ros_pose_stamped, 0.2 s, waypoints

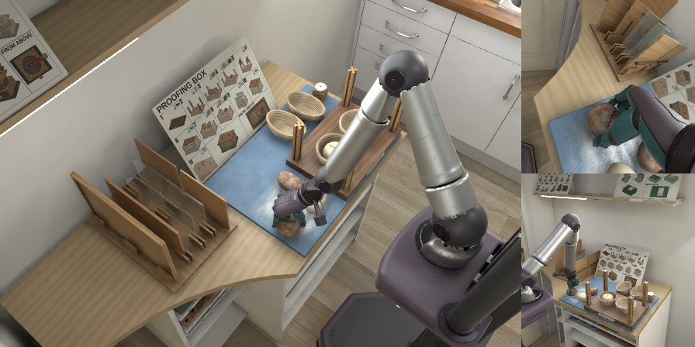R 442 124 41, -5 -3 -100, 75 66 -5, 48, tips 15 2 126, 15 86 128, 7 45 63, -10 43 56, -22 42 51. Base. Camera 37 675 1283, 39 -42 -82, -74 -67 -1
pose: {position: {x: 0.4417, y: 0.1241, z: 0.0411}, orientation: {x: -0.413, y: -0.910, z: 0.024, w: 0.014}}
gripper: {position: 0.0483}
thumb: {thumb_x: 0.0146, thumb_y: 0.0021, thumb_z: 0.1260}
index: {index_x: 0.0152, index_y: 0.0859, index_z: 0.1283}
middle: {middle_x: 0.0067, middle_y: 0.0449, middle_z: 0.0627}
ring: {ring_x: -0.0103, ring_y: 0.0431, ring_z: 0.0561}
little: {little_x: -0.0217, little_y: 0.0417, little_z: 0.0508}
base: {forward: 0.0000, left: 0.0000, turn_left: 0.000}

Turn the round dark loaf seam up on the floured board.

pose: {position: {x: 0.4423, y: 0.1215, z: 0.0504}, orientation: {x: -0.415, y: -0.909, z: 0.024, w: 0.015}}
gripper: {position: 0.0327}
thumb: {thumb_x: 0.0147, thumb_y: 0.0060, thumb_z: 0.1267}
index: {index_x: 0.0152, index_y: 0.0865, index_z: 0.1276}
middle: {middle_x: 0.0067, middle_y: 0.0449, middle_z: 0.0626}
ring: {ring_x: -0.0104, ring_y: 0.0433, ring_z: 0.0558}
little: {little_x: -0.0213, little_y: 0.0410, little_z: 0.0511}
base: {forward: -0.0001, left: -0.0001, turn_left: 0.000}
